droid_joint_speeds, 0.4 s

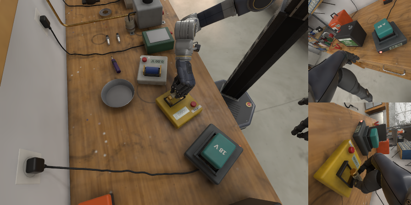R joints 69 56 -59 96 69 -72 -66, 553 -336 79, 52 -26 -82, 44 90 0, 6, tips 15 31 124, 16 59 125, 7 45 63, -10 43 56, -22 42 51. L joints 23 88 -65 102 55 -104 66, 496 56 173, 0 0 -100, -100 0 0, 96, tips 15 12 123, 21 -106 124, 4 -106 125, -13 -107 122, -28 -104 102. Torso joints 535. Camera 873 -252 627, -39 -23 -89, -49 87 -1

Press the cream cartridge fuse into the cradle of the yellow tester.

[0.00, 0.00, 0.00, 0.00, 0.01, -0.01, -0.02, 1.00, 0.000, 0.000, 0.000, 0.000, 0.000, 0.000, 0.000, 0.000, 0.000, 0.000, 0.000, 0.000, 0.000, 0.000, 0.000, 0.00, 0.00, 0.00, 0.00, 0.00, 0.00, 0.00, 0.00, 0.000, 0.000, 0.000, 0.000, 0.000, 0.000, 0.000, 0.000, 0.000, 0.000, 0.000, 0.000, 0.000, 0.000, 0.000, 0.000]
